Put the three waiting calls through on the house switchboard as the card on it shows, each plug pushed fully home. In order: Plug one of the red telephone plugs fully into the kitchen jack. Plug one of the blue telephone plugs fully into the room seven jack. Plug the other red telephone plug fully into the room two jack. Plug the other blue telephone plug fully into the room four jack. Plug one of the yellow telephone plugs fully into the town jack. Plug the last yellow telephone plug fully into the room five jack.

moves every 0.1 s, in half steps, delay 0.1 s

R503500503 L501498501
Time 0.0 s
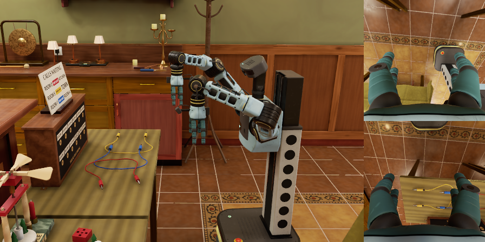C519 R495639731500600500508500400112t519434631i519566631m481566631r481434631e548605782 L517647621500600500492500600112t519566631i519434631m481434631r481566631e587621610

R503496503 L501496501
R503490503e499492499 L503490503e499490501
R501480501e499482499 L503480503e499480501
R501468501e499470499 L503468503e499468499
R501458501e499460499 L501458501e497458500
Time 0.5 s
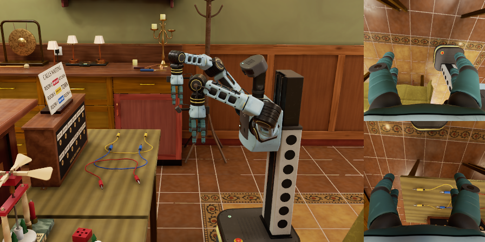C519 R495636731500600500508500400112t519434631i519566631m481566631r481434631e548603782 L517645621500600500492500600112t519566631i519434631m481434631r481566631e587618610

R503448503e497452497 L501448501e497450500
R503440503e499450496 L501438501e497444503
R503434503e499450493 L503434503e496442504
R503440503e499450493 L503438503e496444504
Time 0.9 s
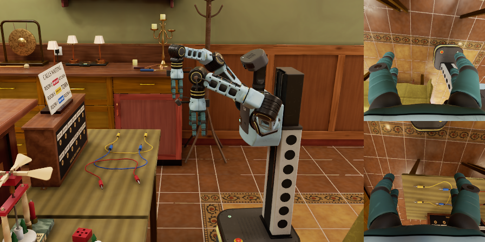C519 R495627731500600500508500400112t519434631i519566631m481566631r481434631e548594782 L516635620500600500492500600112t519566631i519434631m481434631r481566631e586609611

R501446501e499452496 L503444503e497448503
R501450501e497452497 L503448503e499448501
R501452501e497450500 L501450501e497450500
R503446503e499448499 L501446501e499446501
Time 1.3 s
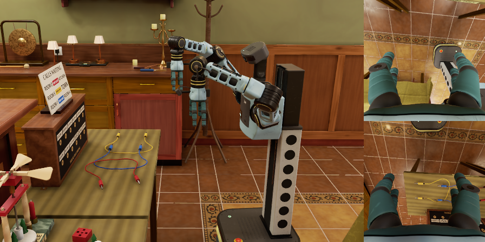C519 R495617731500600500508500400112t519434631i519566631m481566631r481434631e547585781 L517626621500600500492500600112t519566631i519434631m481434631r481566631e586599611

R503448503e499448499 L503446503e497448500
R503446503e499450499 L503446503e499446501
R503450503e499450499 L503448503e497448500
R503446503e499450499 L501446501e499448501
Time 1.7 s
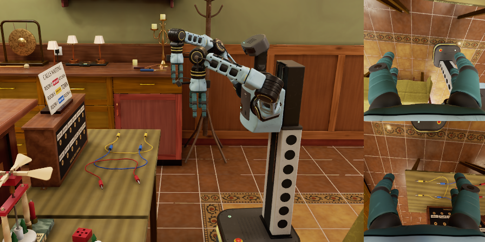C519 R495608731500600500508500400112t519434631i519566631m481566631r481434631e547575781 L517616621500600500492500600112t519566631i519434631m481434631r481566631e586590611

R503448503e499450499 L503448503e497450500
R503448503e499450499 L503448503e499448501
R503448503e497450497 L503448503e499448501
R501446504e497450497 L503446503e499448501
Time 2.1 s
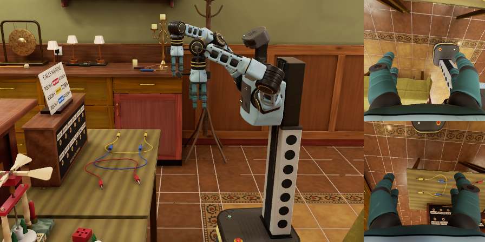C519 R495599731500600500508500400112t519434631i519566631m481566631r481434631e548566781 L517607621500600500492500600112t519566631i519434631m481434631r481566631e586581611

R503448503e497450497 L503446503e497448500
R503450503e499450499 L501448501e497448500
R503448503e499450499 L501446501e499448501
R503448503e497450497 L503446503e499448501
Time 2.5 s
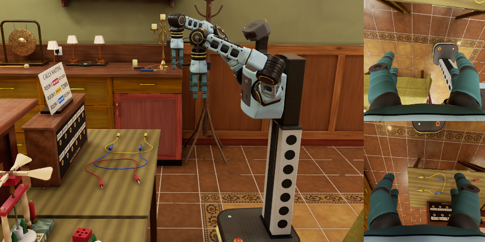C519 R495590731500600500508500400112t519434631i519566631m481566631r481434631e548557782 L516598620500600500492500600112t519566631i519434631m481434631r481566631e586572611

R503448503e497452497 L503448503e499448501
R503450503e497452497 L503450503e497450500
R503450503e497452497 L503450503e497450500
R501452501e499452499 L503452503e497450500
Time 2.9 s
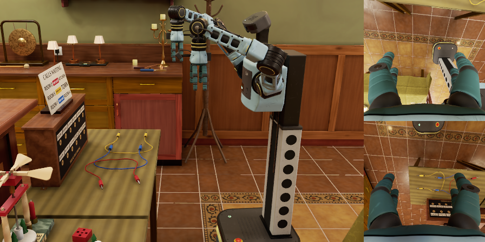C519 R495581731500600500508500400112t519434631i519566631m481566631r481434631e548548782 L517589620500600500492500600112t519566631i519434631m481434631r481566631e586563611

R503458503e499450501 L503458503e500452497
R503468503e499458504 L503468503e500462497
R503480503e497474503 L503478503e499476499
Re497490500
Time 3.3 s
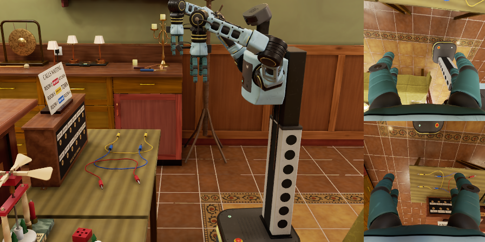C519 R495574731500600500508500400112t519434631i519566631m481566631r481434631e548540782 L517582621500600500492500600112t519566631i519434631m481434631r481566631e587556610

hold
hold
hold
hold
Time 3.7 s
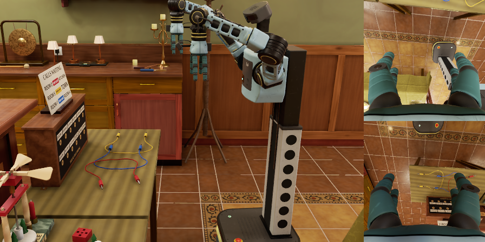C519 R495573731500600500508500400112t519434631i519566631m481566631r481434631e547540782 L517582621500600500492500600112t519566631i519434631m481434631r481566631e587556610

B501500500
B506501499
B514501498
B522502498
B529503497
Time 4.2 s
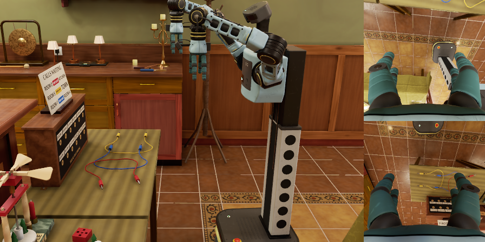C519 R492573731500600500507500400112t519434631i519566631m481566631r481434631e542540781 L513581620500600500493500600112t519566631i519434631m481434631r481566631e581556609

B536504496
B542504495
B547504495
B551504494
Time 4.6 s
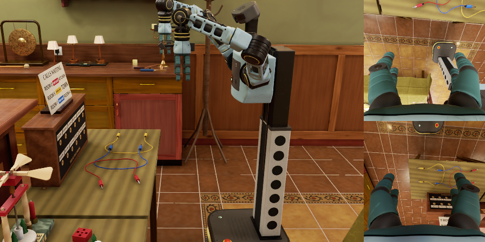C519 R475573729500600500506500400112t519434631i519566631m481566631r481434631e525540779 L495582619500600500494500600112t519566631i519434631m481434631r481566631e562556607

L501498504 B553505494
B554505493
B555505493
B554505494
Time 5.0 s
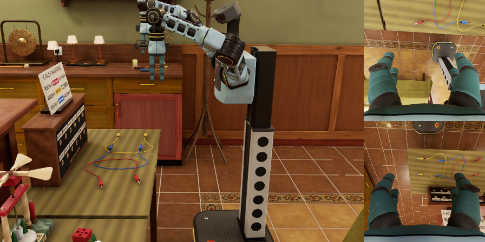C519 R451573728500600500504500400112t519434631i519566631m481566631r481434631e503540778 L469582617500600500496500600112t519566631i519434631m481434631r481566631e536556604

B551505495
B548504495
B544504495
B538503495
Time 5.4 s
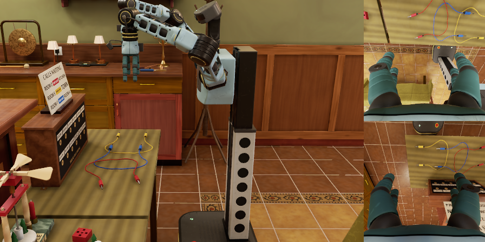C519 R430573728500600500502500400112t519434631i519566631m481566631r481434631e483540776 L446582616500600500498500600112t519566631i519434631m481434631r481566631e513556602

B531503496
B524502497
B516502498
B508501499
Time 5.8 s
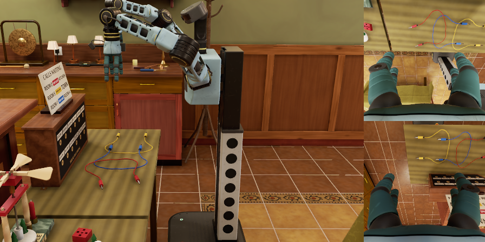C519 R417573728500600500501500400112t519434631i519566631m481566631r481434631e473540776 L432582616501600500499500600112t519566631i519434631m481434631r481566631e501556601

hold
hold
hold
hold
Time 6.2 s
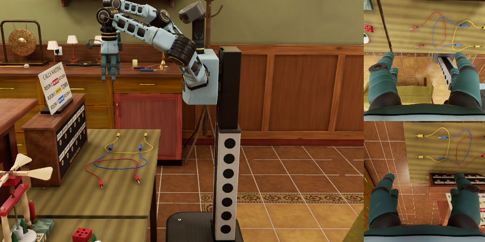C519 R417573728500600500501500400112t519434631i519566631m481566631r481434631e473540776 L432581616500600500499500600112t519566631i519434631m481434631r481566631e501556601

hold
hold
hold
hold
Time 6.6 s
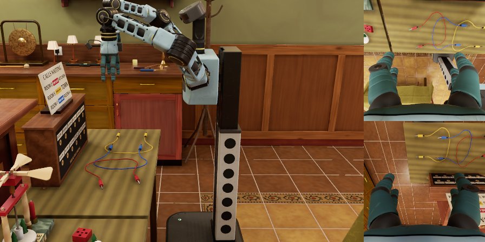C519 R416573727500600500501500400112t519434631i519566631m481566631r481434631e472540775 L431582616500600500499500600112t519566631i519434631m481434631r481566631e500556601

L500522500500506497500t500493500i500507500m500507500r500493500e489518491
R503500503 L494552494499514493500t500488500i500512500m500512500r500488500e479538484
L486586488499528484500t500488500i500512500m500512500r500488500e465554481
L482606481497540477500t500489500i500511500m500511500r500489500e459552487
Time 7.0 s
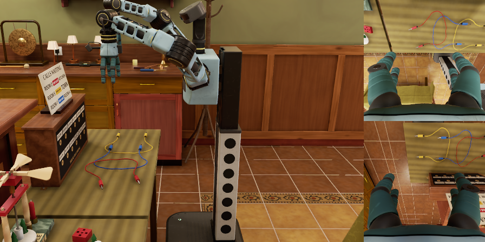C519 R417573728500600500501500400112t519434631i519566631m481566631r481434631e472540775 L430587615503600500504500600099t519557631i519442631m481442631r481558631e497561599

L480618480495548474500t500489500i500511500m500511500r500489500
L480622483493552473500t500489500i500511500m500511500r500489500
L480624483492554474500t500489500i500511500m500511500r500489500
L479624484490554476500t500489500i500511500m500511500r500489500
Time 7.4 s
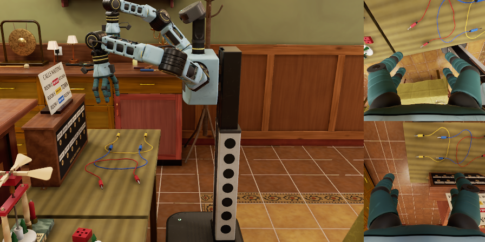C519 R416573727500600500501500400112t519434631i519566631m481566631r481434631e472540776 L427608611518598494533500595074t519544631i519454631m481454631r481546631e490567599

L479624484486554477500t500489500i500511500m500511500r500489500
L478624486485554479500t500488500i500511500m500511500r500489500
L478624486482554479500t500488500i500512500m500512500r500488500e446538522
L476624487480552480500t500487500i500512500m500512500r500488500e443546525
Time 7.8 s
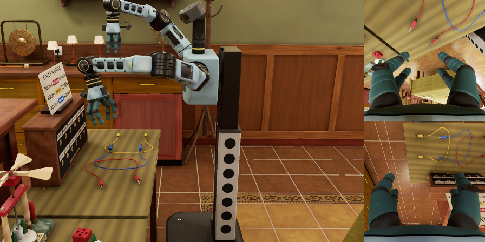C519 R416573727500600500501500400112t519434631i519566631m481566631r481434631e472540775 L423631608529593478562499579048t519530631i519466632m481466632r481533632e480572602

L478624488479552484500t500494500i500512500m500512500r500488500e446552525
L478624488478554486500t500495499i500506499m500506499r500494499e453558523
L482624490476554487500t500499499e456568523
L485620490476552490500t500495498i500506498m500506498r500494498e466572519
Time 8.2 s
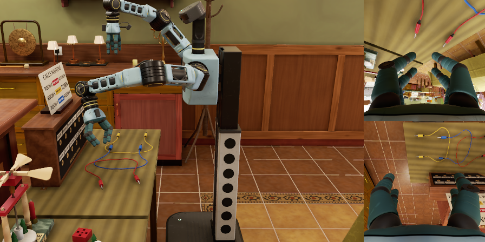C519 R416573728500600500501500400112t519434631i519566631m481566631r481434631e473540775 L418653605529586457584499555027t519521631i519478631m481478631r481522631e471583606

L490604490482540493500t500501500i500501500m500501500r500499500e474564517
L496580490489526497500t500496499i500507498m500507498r500493498e486546511
L500546494t500493498i500512496m500512496r500488496e491530506
Lt500489496i500516494m500516494r500484494e497514503
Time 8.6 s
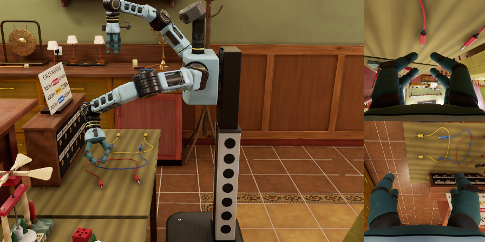C519 R416573727500600500501500400112t519434631i519566631m481566631r481434631e473540775 L416671602522579443594499535020t519518630i519482630m481482630r481518630e468592609

L501502501t500503502i500496502m500496502r500504502
Lt500507503
hold
hold
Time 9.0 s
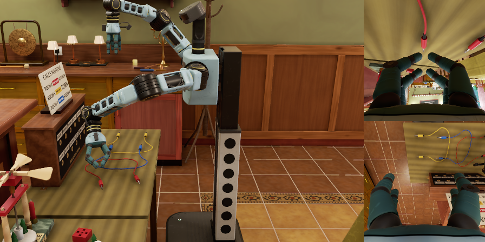C519 R416573728500600500501500400112t519434631i519566631m481566631r481434631e472540775 L416672602521579442594500534018t519518631i519484630m481484630r481516630e468592608

hold
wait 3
L504496504
hold
hold
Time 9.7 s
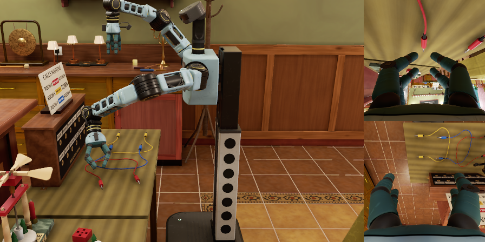C519 R416573727500600500501500400112t519434631i519566631m481566631r481434631e472540775 L416672602521579443594500534023t519519631i519481631m481481631r481519631e468592608

hold
L506518492500502500500
L512540483500506500500
L514560475e509536494
L513564476499506501500
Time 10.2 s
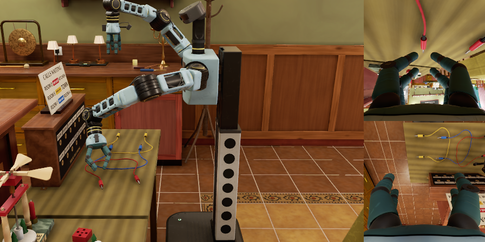C519 R416573728500600500501500400112t519434631i519566631m481566631r481434631e472540775 L417676600520579442595500532023t519519631i519481631m481480631r481519631e468595608

L512556483
L507540493
L504520499
hold
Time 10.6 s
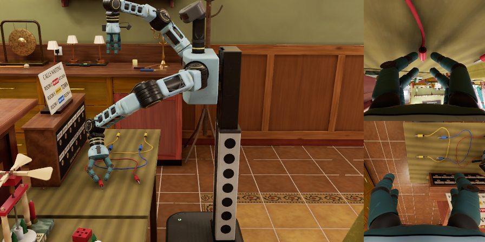C519 R416573727500600500501500400112t519434631i519566631m481566631r481434631e472539776 L419686597519579441595500531023t519519631i519480631m481480631r481519631e469600608

hold
hold
hold
Lt500495500i500505500m500505500r500495500
hold
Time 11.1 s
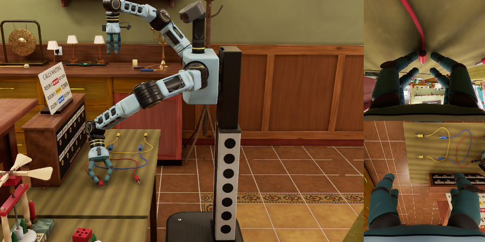C519 R416573727500600500501500400112t519434631i519566631m481566631r481434631e472539776 L419686597519579441595500530023t519519631i519481631m481481631r481519631e469600608

Lt500495500i500505500m500505500r500495500
Lt500495500i500505500m500505500r500495500
Lt500495500i500505500m500505500r500495500
Lt500499500i500501500m500505500r500495500
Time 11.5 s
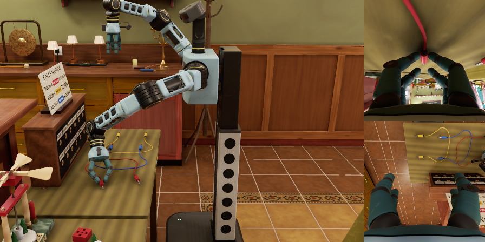C519 R416573727500600500501500400112t519434631i519566631m481566631r481434631e472539776 L419686597519579441595500530012t519513632i519485632m481486631r481513631e469600608

Li500500499m500505500r500495500
Lm500505500r500495500
Lm500505500r500495500
Lt500496498i500506498m500504498r500496498
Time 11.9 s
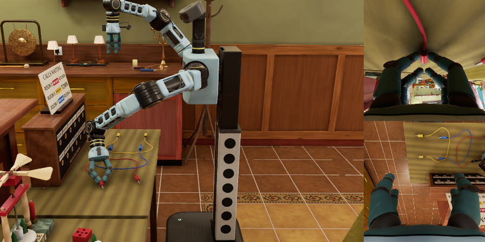C519 R416573727500600500501500400112t519434631i519566631m481566631r481434631e472539776 L419686597519579441595500530013t519514632i519484631m481492631r481508631e469600608

Lt500490496i500515495m500512494r500488494
Lt500485493i500523489m500519488r500481488
Lt500484492i500525488m500521487r500479487
Lt500484493
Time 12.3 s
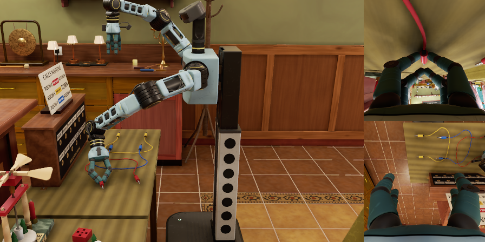C519 R416573727500600500501500400112t519434631i519566631m481566631r481434631e472539776 L419686597519579441595500530009t519511630i519486631m481495630r481505630e469600608

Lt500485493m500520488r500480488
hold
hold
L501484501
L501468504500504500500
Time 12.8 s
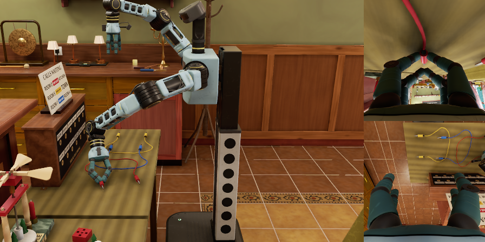C519 R416573727500600500501500400112t519434631i519566631m481566631r481434631e472539776 L419686597519579441595500530009t519511630i519486631m481495630r481505630e469599608

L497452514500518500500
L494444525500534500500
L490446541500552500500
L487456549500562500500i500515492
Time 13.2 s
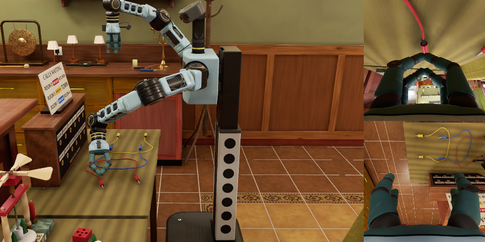C519 R416573727500600500501500400112t519434631i519566631m481566631r481434631e472539776 L417677601508579439599500513000t519505628i519495628m481495630r481505630e472595604

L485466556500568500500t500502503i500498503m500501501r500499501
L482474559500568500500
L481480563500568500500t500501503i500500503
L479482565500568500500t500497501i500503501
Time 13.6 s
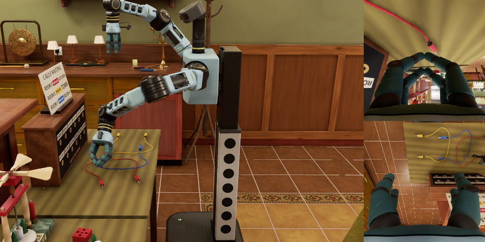C519 R416573727500600500501500400112t519434631i519566631m481566631r481434631e472539776 L413672611482579441596500472000t519507631i519492631m481493632r481507632e476592601

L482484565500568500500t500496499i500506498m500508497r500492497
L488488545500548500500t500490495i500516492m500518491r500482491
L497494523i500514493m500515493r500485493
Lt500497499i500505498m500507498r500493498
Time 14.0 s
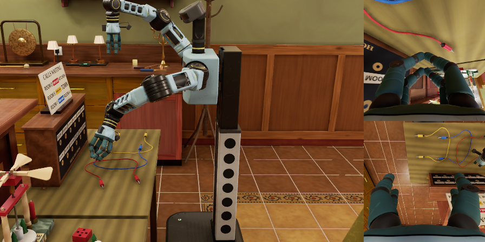C519 R416573728500600500501500400112t519434631i519566631m481566631r481434631e472539776 L410670619465579450583500444000t519505630i519494631m481494631r481505631e478591600

Lt500498499i500504498m500506497r500494497
L501498501t500499499m500506497r500494497
L504494493500496500500t500501499i500502498m500503497r500497497
L507490482500488500500t500507500i500494499m500494499r500506499
L509488475500478500500t500513501i500487501m500487500r500513500
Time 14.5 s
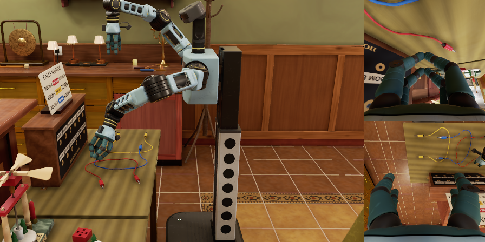C519 R416573728500600500501500400112t519434631i519566631m481566631r481434631e472539776 L410670619466579449583500444000t519507631i519493631m481493631r481506631e479591599

L509488475500466500500t500512500i500487500m500486500r500514500
L509490477499460501500t500508500m500490500
L507492479499456501500i500495500m500495500r500505500
L507492479497456500500i500498500
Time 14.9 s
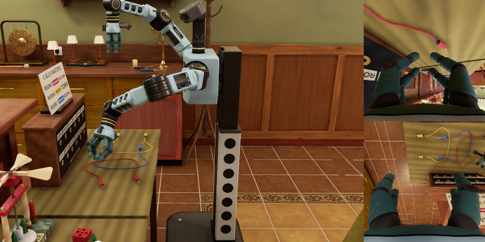C519 R416573727500600500501500400112t519434631i519566631m481566631r481434631e472539776 L412668614477579444592500462023t519520631i519481631m481481631r481520631e477591600

L507492479500456500500
L510494479500456500500t500499500m500501500r500499500
L510496479500456500500
L510498479499456499500i500501500e477502517
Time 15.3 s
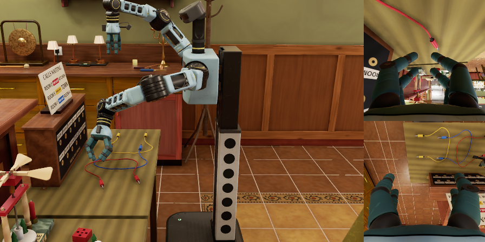C519 R416573727500600500501500400112t519434631i519566631m481566631r481434631e472539776 L413668610493579439599500488024t519520631i519480631m481480631r481520631e474592603

L509500480500456500500e477502517
L509502480500456500500e479504518
L509506483499458501500
L509516483497464500500
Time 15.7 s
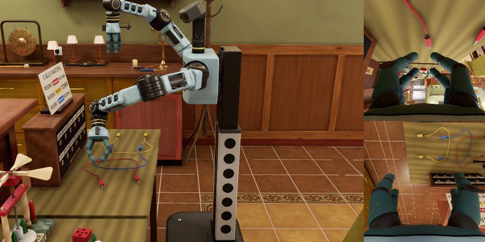C519 R416573728500600500501500400112t519434631i519566631m481566631r481434631e472540776 L415668606509579440599500515022t519519631i519481631m481481631r481519631e471593605

L507526487500474500500
L506524492500486500500
L504514496
hold
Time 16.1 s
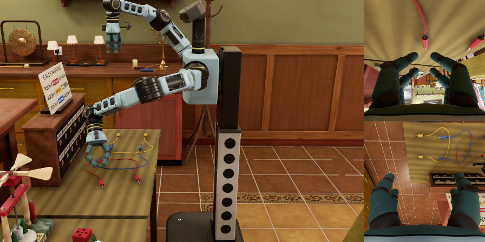C519 R416573727500600500501500400112t519434631i519566631m481566631r481434631e472540776 L416672603519579441595500530022t519519631i519481631m481481631r481519631e469595607

hold
hold
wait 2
L507518490500498500500
L510538479500496500500
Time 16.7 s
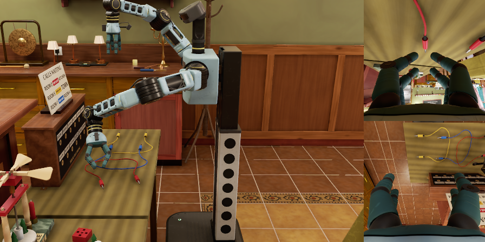C519 R416573727500600500501500400112t519434631i519566631m481566631r481434631e472540776 L416673603518579441595500530022t519519631i519481631m481481631r481519631e469596607

L515558472500494500500
L512564475
L510556482
L507540490
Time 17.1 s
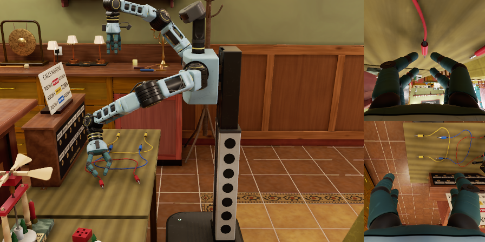C519 R416573727500600500501500400112t519434631i519566631m481566631r481434631e472540776 L418683598521579442595499533022t519519631i519481631m481481631r481519631e469601608

L504520499
hold
L501500501
hold
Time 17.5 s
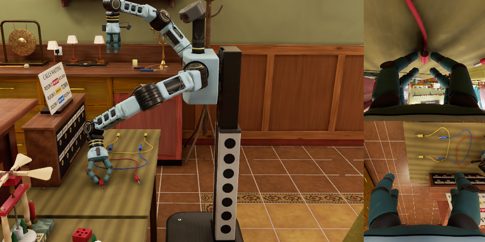C519 R416573728500600500501500400112t519434631i519566631m481566631r481434631e472540776 L418687597520579442595500533022t518519631i519481631m481481631r481519631e469602608

Li500499500
Lt500501500
hold
Li500499501
hold
Lt500496501i500503501m500505500r500495500
Li500504500
Lt500495500i500505500
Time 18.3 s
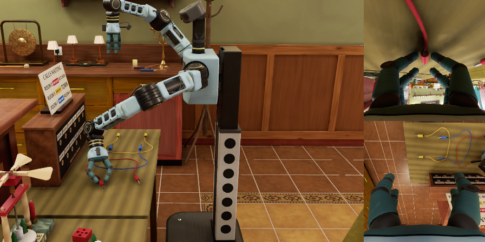C519 R416573728500600500501500400112t519434631i519566631m481566631r481434631e472540776 L418687597520579442595500533021t518518631i519482631m481483631r481517631e469602608

Lt500494500i500505500m500505500r500495500
Lt500494499i500505500m500505500r500495500
Lt500494500i500505500r500495500
Lt500500499i500500499m500505500r500495500
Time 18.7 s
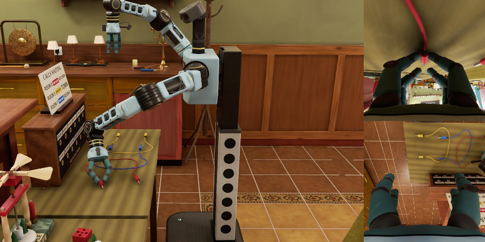C519 R416573728500600500501500400112t519434631i519566631m481566631r481434631e472540776 L418686597520579442595500533012t518514632i519485631m481488631r481512631e469602608

Lm500505500r500495500
Li500500499m500505500r500495500
Lt500499500m500503500r500497500
Lt500493498i500509497m500508496r500492496
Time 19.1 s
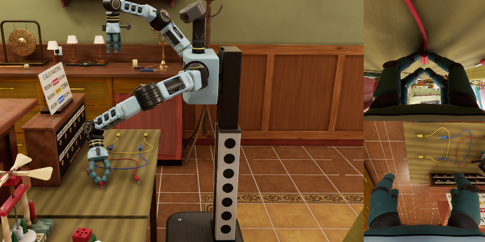C519 R416573728500600500501500400112t519434631i519566631m481566631r481434631e472540776 L418687597520579442595500533013t518514631i519485630m481493631r481507631e469602608

Lt500487495i500517493m500516491r500484491
Lt501484493i500524489m500522487r500478487
hold
Li500524489
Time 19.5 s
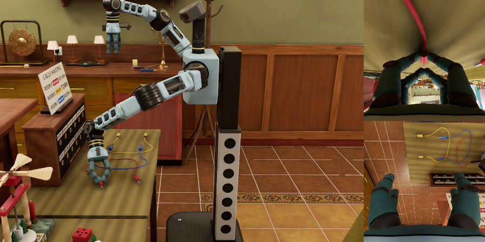C519 R416573728500600500501500400112t519434631i519566631m481566631r481434631e472540776 L418687597520579442595500533009t518512630i519486630m481495630r481505630e469602608

hold
hold
L503486503
L503470506500502500500
